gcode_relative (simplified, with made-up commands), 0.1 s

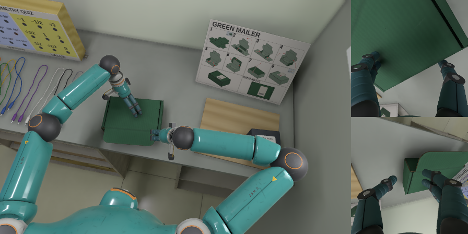R 420 -138 961, 37 29 -88, -12 96 27, 53, tips 0 -36 146, 12 34 147, -12 34 147. L 578 20 914, -14 -15 -98, 75 63 -20, 125, tips 0 72 146, 12 -70 147, -12 -71 147. Base. Camera 84 -167 1855, 42 -2 -91, 1 -100 3

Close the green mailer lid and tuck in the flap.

T1 G91 G1 X-2.7 Y16.1 Z1.0 A-2.2 B3.0 C-0.1 S84.9
T1 M100 (thumb) 0.0 -1.2 0.1
T1 M100 (index) 0.0 1.1 0.1
T1 M100 (middle) 0.0 1.2 0.1
T2 G91 G1 X0.0 Y0.0 Z0.0 A0.0 B0.0 C0.0 S122.1
